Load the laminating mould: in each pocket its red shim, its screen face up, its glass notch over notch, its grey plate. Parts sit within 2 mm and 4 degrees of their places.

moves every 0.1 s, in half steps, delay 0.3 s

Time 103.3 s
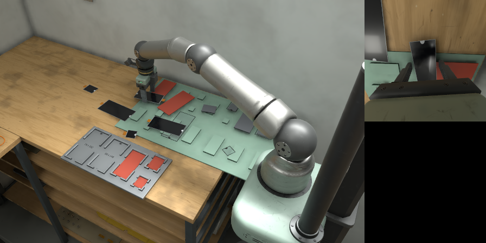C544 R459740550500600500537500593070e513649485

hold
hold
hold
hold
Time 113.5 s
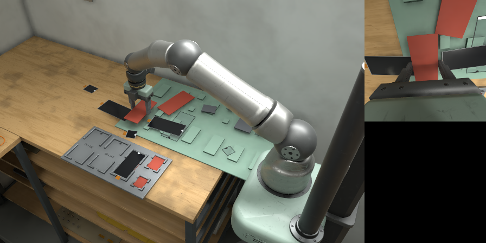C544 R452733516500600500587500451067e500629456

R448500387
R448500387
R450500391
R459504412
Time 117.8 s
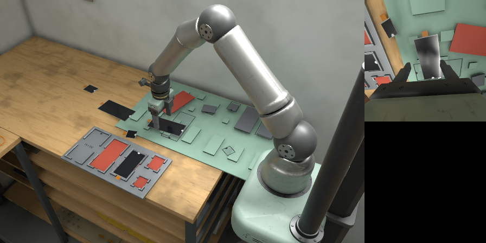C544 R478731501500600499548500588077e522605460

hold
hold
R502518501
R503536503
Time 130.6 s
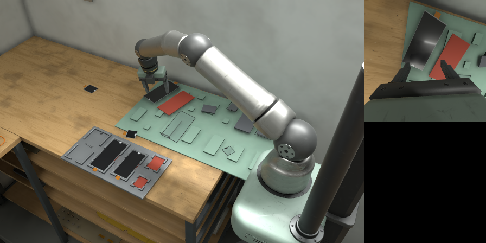C544 R470729546518597517598482497080e507632469

R510494475494420451500
R509496476491424448500
R509498476486426445500
R512500476484428440500
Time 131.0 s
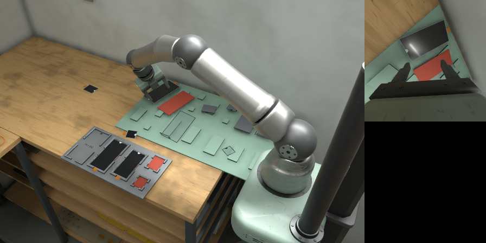C544 R472728541532590531576457548080e504630463

R510502475481432438500
R508504475478436435500
R509504476477440434500
R510508475475444430500
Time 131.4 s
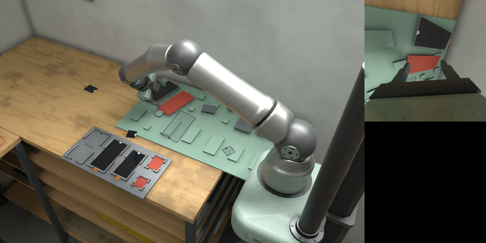C544 R475727535547575547505445583080e498631454

R509510476474450432500
R505514481477462442500
R503516487483474460500
R501516493491486480500
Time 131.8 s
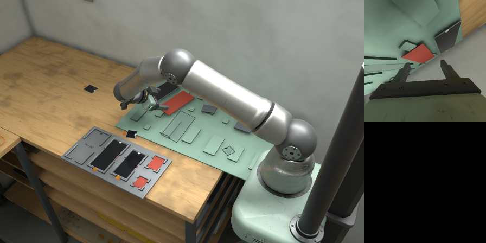C544 R476728530556560557450470581080e495635451

R501512498
R502508501
R500504500500500500500
hold
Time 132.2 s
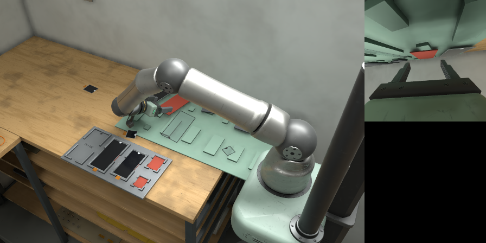C544 R477732527561549563428500570080e492640449

hold
hold
R506514505
R510526510
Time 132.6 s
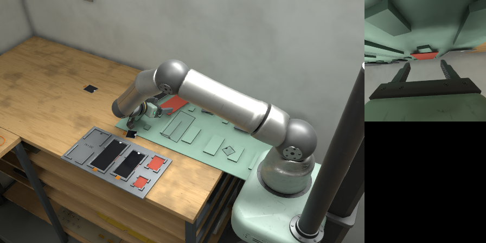C544 R477733527561549563428500569080e491641449

R508526509
R503520503502498501500
R500516500
R500510500500500500500
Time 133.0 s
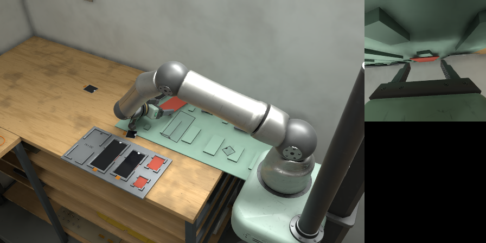C544 R478736528561549563428500569080e491643450

R500504500
hold
R500500500500500500487
hold
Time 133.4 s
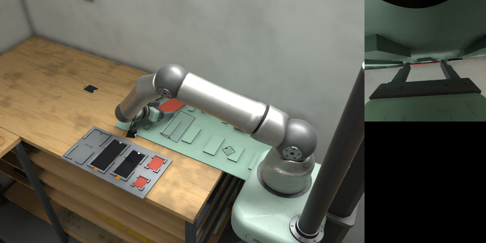C544 R479739529560548563428500569080e490645450

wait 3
R500500500500500500490
hold
hold
R500486500
R497472500
R489462504499494502500
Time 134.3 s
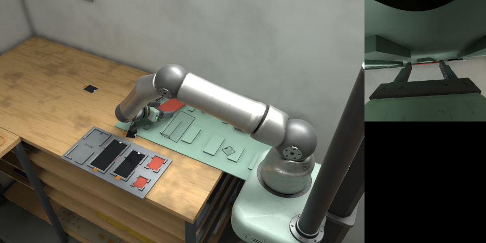C544 R479739529560548563428500569073e490645450

R477462509499486502500
R449472520496472502500
R426486530493458505500
R416488532492452506500
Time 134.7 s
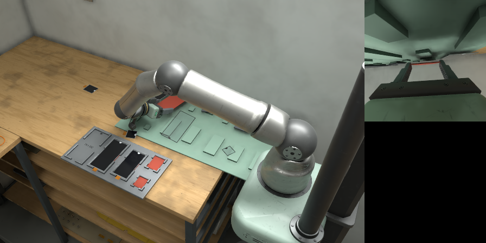C544 R478734529559549564426500568073e492641450

R418488531491452505500
R415488531490452502500
R416488529490452502500
R417488528490452502500
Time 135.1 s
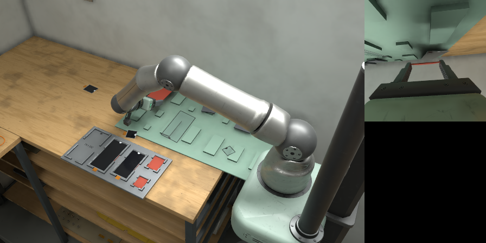C544 R463730535537554576410500544073e493636448

R417488528490452502500
R415488528489450501500
R416488527490450500500
R416492527490452500500
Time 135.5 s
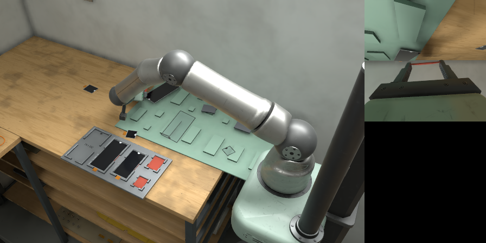C544 R442727542504561579400500505073e496634453

R416498524488452498500
R416502524490450497500
R417504522493450496500
R425508521493454496500
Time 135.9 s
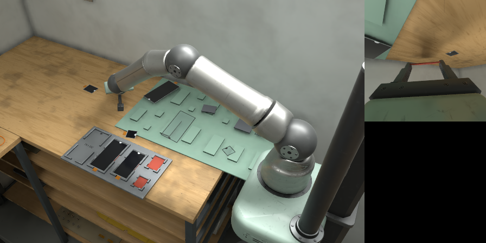C544 R424725547477568570405500468073e501637465

R437510520493462496500
R460506517496474499500
R480506509497486500500
hold
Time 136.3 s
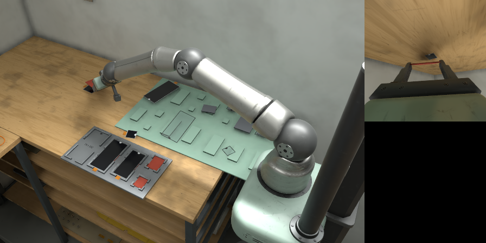C544 R406726552458573553422501437073e505656479

R497502503500498500500
R499500502
hold
hold
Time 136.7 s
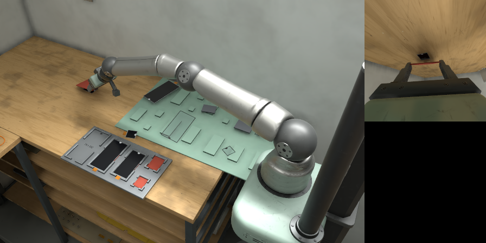C544 R402727554453574548429500430073e505662480

hold
R500512500
R500524500
R500522500
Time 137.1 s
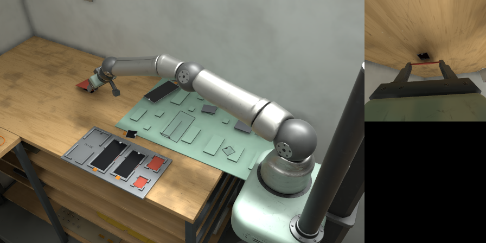C544 R402727554453574548429500430073e505663480

R500510500
R507504495
R513500490498500499500
R517496488497500497500
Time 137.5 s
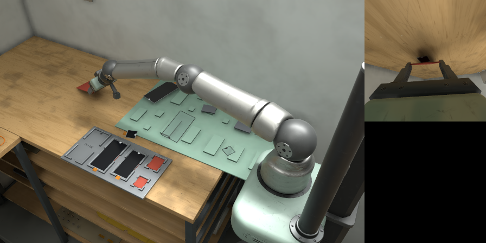C544 R402730554453574547429500430073e505665480

R517498488497500497500
R517498488
R520496485497500497500
R523496485495500496500
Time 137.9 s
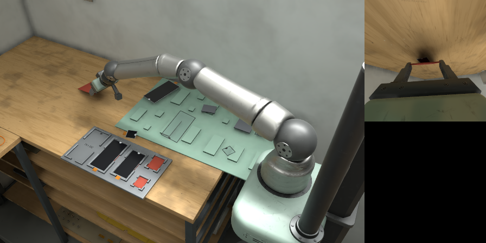C544 R404731552453575547429500430073e506660481

R525494482495500496500
R528494479494500495500
R529492477494500495500
R533492476495502493500
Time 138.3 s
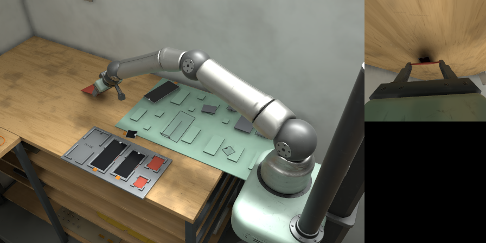C544 R409730549455577545429500430073e510649482

R537492474495502493500
R537492471494502495500
R537490471492502494500
R537490468494502492500
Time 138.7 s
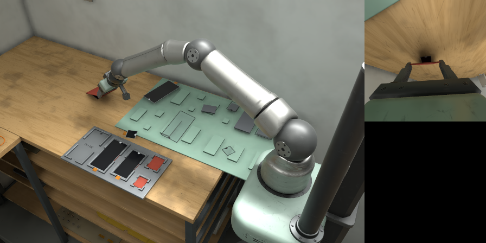C544 R415728544458580543429500430073e513642482

R537492468495502493500
R538492469494502495500
R537490471492502494500
R537490471492502494500
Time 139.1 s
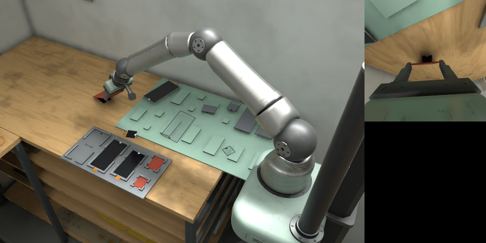C544 R425726536463584539427500431073e518630480

R537492468494502495500
R535492470494502495500
R532492474494504495500
R528494479494502495500
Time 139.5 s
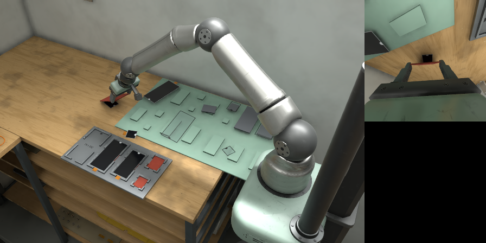C544 R433724529467587535426499433073e522622478

R524494481497502495500
R517496486498502496500
R510496490
R504490498
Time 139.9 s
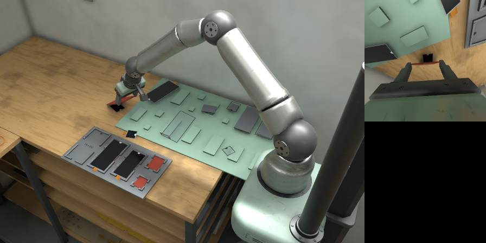C544 R440722524471590532425499434073e525617476

R499480504
R497472503
R499468502
R500474500
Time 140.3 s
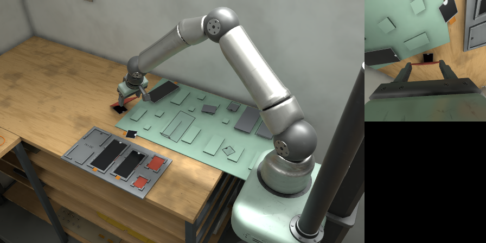C544 R442721522472591532425500434073e526615476

R500486500
hold
hold
hold
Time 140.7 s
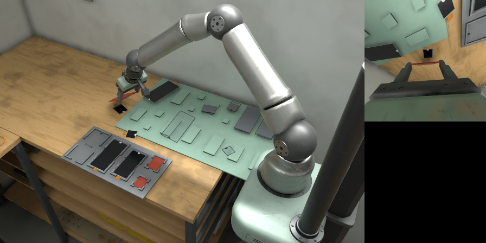C544 R442715523472591532425500434073e529613475

R515496504506518505500
R529494509514540509500e478468445
R536498509520550511500
R541510513521554509500
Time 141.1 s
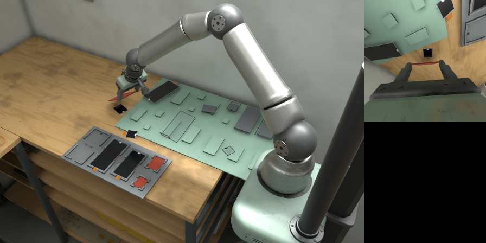C544 R442714523472590533423500436073e529613475

R547518513522556508500
R549522512525556505500
R548526511524556502500
R548528511526556500500
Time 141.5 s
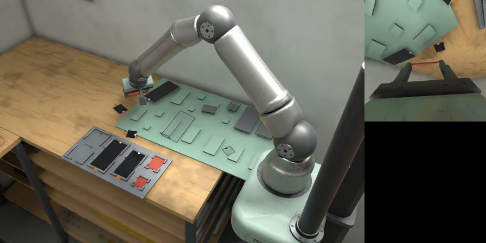C544 R452716526485581557403500475073e517607457

R551530511525556498500
R552532506525556495500
R553536505522556492500
R551540504522556489500
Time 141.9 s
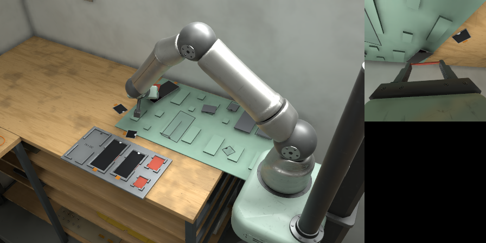C544 R463722528512569572402500518073e505616448

R550544502520554488500
R544544500517548488500
R530540499512532492500
R514536499505514497500
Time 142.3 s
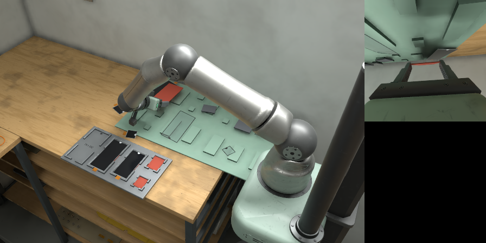C544 R475731529548554569418500557073e495633449

R506526499501504498500
R502516501
R500508500
R500502500500500500510
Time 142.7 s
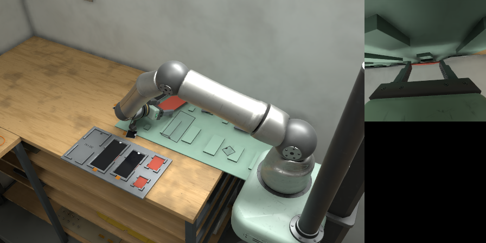C544 R479738528560548563428499569073e491644451

R500500500500500500509
hold
hold
hold
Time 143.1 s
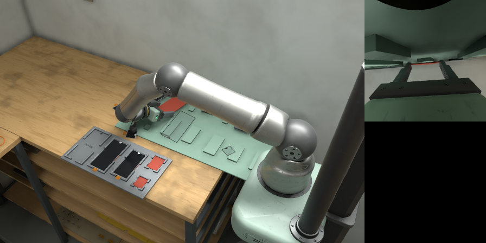C544 R479739529560548563428499569083e491645451

hold
R494490495
R491476492499500502500
R510458510494500508500
R531452531482500516500
R539472537459500537500
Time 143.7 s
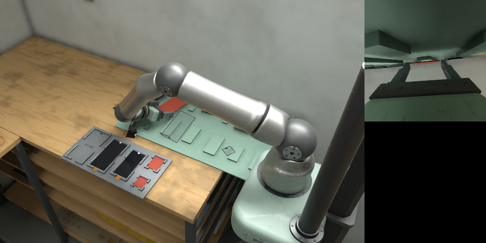C544 R478738528560549563428499569082e491644451

R533500532441500555500
R528508529435500560500
R524506525435500560500e627452597
R518502520445502554500e612478582
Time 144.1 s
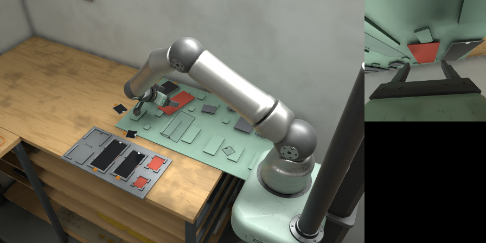C544 R484731534548572550428500569082e501628458

R510498516456502544503e601498576
R507498511470500530500
R503500505484500516500
hold
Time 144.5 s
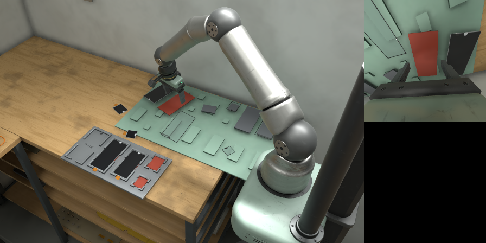C544 R489731539507599507428500570085e533617483

R500502500497500503500
hold
hold
hold
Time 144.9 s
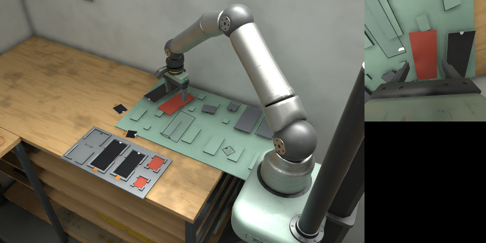C544 R490731540500600501428500570085e538618486

R500518500
R502536501
R500538500500500497500
R500528500
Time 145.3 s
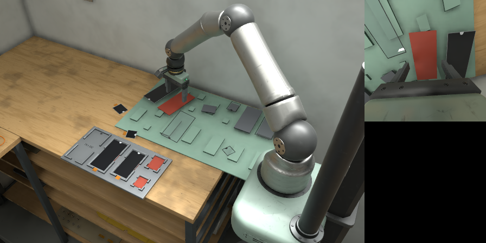C544 R490733540499600500428499570085e538619487

R500520500500500500500
R502514501
R500506500
hold
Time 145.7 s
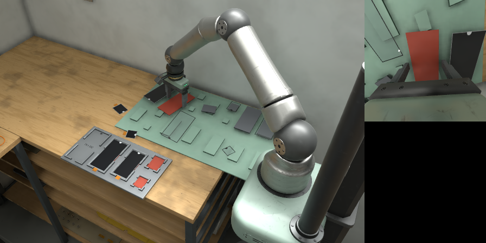C544 R490740540500600500428500569085e537623489

R500500500500500500486
hold
R500500500500500500496
hold
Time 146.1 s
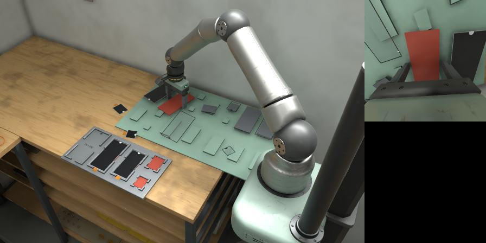C544 R490740540500600500428500570080e536623489

R500500500500500500496
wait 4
R497484497
R489468491
R460464470500498500500
R431472448500496500500
R411484435500492500500
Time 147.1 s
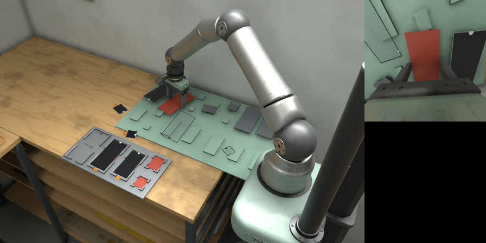C544 R490739540500600500428500570073e537623489

R404492428500490500500
R399500424500492500500
R399500424500492500500
R402500424500490500500
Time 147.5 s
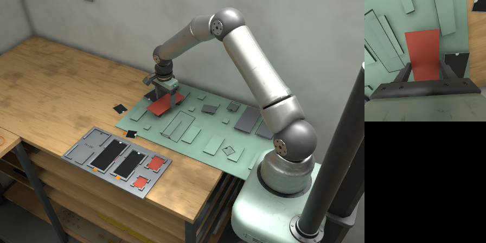C544 R476733530500600500426500567073e530619483

R401500426500490500500
R401500426500490500500
R401500426500490500500
R401500426500492500500
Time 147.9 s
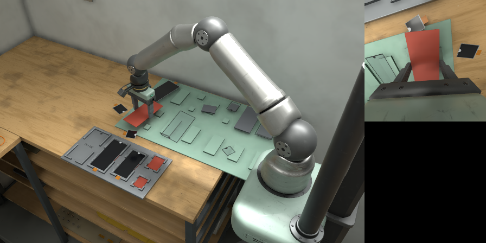C544 R451733511501600500421500561073e514625473

R399500424500492500500
R401500426500490503500
R404502428500490503500
R422506441500494500500
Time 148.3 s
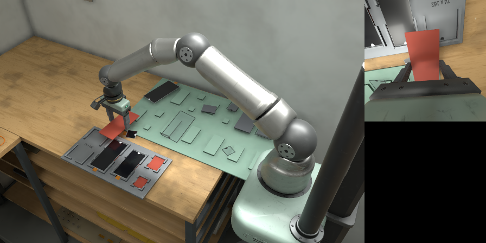C544 R428733494501600500417501555073e501635464

R443512456500496500500
R466510475
R485508490
R494504498
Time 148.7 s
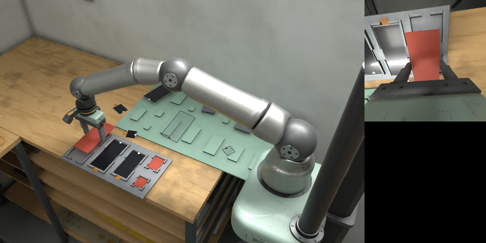C544 R411734481501600500414501550073e493647456

hold
hold
R500500500
hold
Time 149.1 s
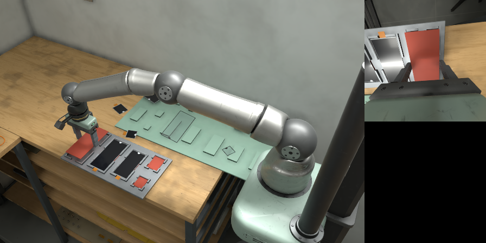C544 R406735477501600500413501549073e489653453

hold
R500510500
R500522500
R499524502
R499518502
R500512500
